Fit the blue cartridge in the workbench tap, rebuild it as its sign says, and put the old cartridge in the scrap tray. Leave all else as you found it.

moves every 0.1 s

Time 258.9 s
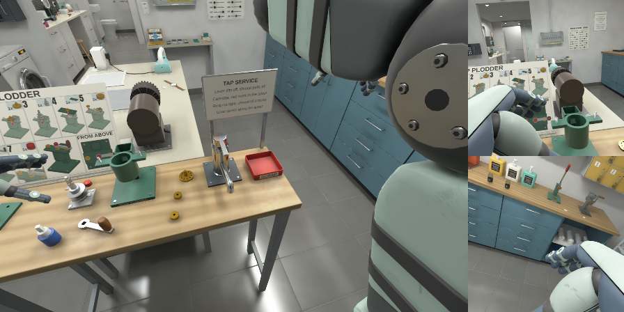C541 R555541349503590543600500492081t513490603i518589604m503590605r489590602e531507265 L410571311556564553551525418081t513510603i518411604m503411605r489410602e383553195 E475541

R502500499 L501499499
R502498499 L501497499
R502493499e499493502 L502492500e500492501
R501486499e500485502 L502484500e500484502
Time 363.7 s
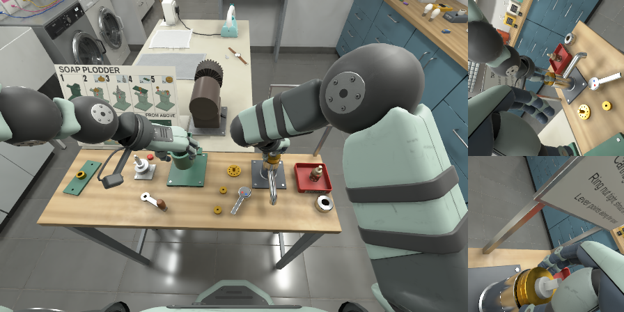C553 R532629344500600500579499561043t511511604i520566605m505568605r491535547e537532290 L469595316493596529403500476040t513487605i520435605m505434605r492467555e417508249 E500553

R500500498500452501500t501499500i500501500m500501500
R500499497501446501500t500499500i500501500
R500499498501446501500t500496500i500504500m500504500
R501499499501449500500i500504500m500504500r500499504
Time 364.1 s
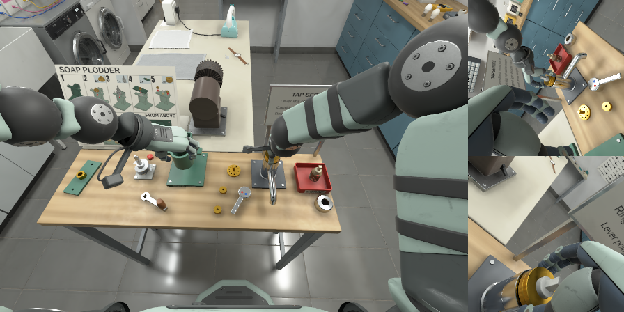C553 R531630344500600499510501600048t512509604i520569605m505571605r491535547e554525287 L469595316493595529403500476040t513487605i520435605m505434605r492467555e417508249 E500553

R502499500501450500500r500498505e555506499
R502499499501449500500t501499500m500499500r500498505
R502500499501447500500r500500504
R501500499501446500500r500500503
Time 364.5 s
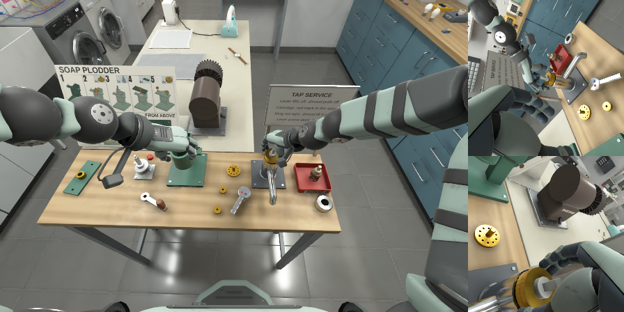C553 R531630343500600499446501584053t512507605i520572605m505573605r491533552e574528287 L469595316493595529403500476040t513487605i520435605m505434605r492467555e417508249 E500553

R501500498501445500500t500502500i500498500m500498500r500500503
R501500498501445500500t500505500i500495500m500495500
R501500498501450500500m500495500
R501500498500469500500t500505500i500495500m500495500
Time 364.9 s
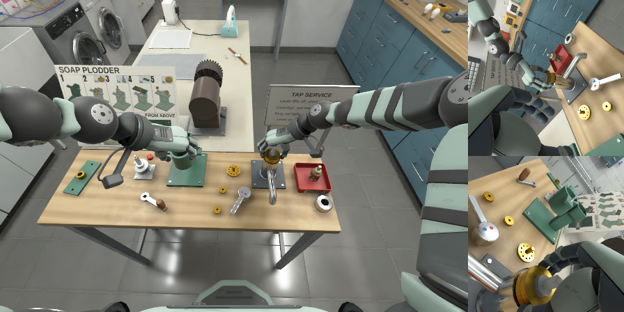C553 R531630343500600500400500509046t513510605i520568605m505568605r491533556e575537293 L469595316493595529403500476040t513487605i520435605m505434605r492467555e417508249 E500553

R501500498500489500500t500499500i500495500m500501500
R500499498500498500500t500504500i499498500m500498500
R500499497500504500500t500512499i499495500m500494499r500500498
R500499498500523500500t501520497i499491499m500490498
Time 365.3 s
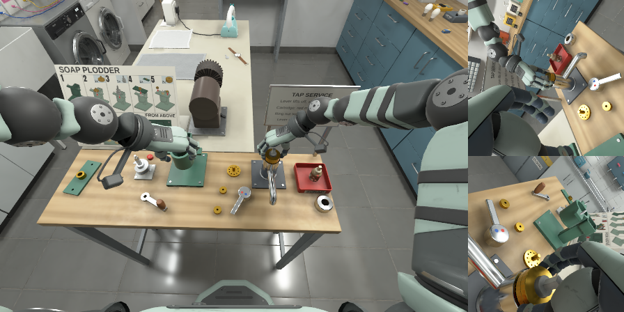C553 R532630343500600500400500501043t512511605i520567606m505567605r491533555e575538293 L469595316493595529403500476040t513487605i520435605m505434605r492467555e417508249 E500553

R499499500499542500500t501520496r500500497
R499498500499549500500t502521496i499489498m499488497
R499498500500550500500r500500498e499483489
R499499500500550500500r500500498
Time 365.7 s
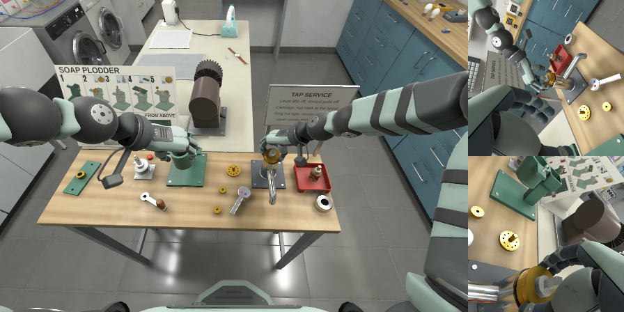C553 R531630343500600499424501564041t512512605i520566606m505567605r491533552e576530288 L469595316493595529403500476040t513487605i520435605m505434605r492467555e417508249 E500553

R499498500500550500500r500500498
R499498500500550500500
R499499500499550500500r500501498
R499499500499550500500
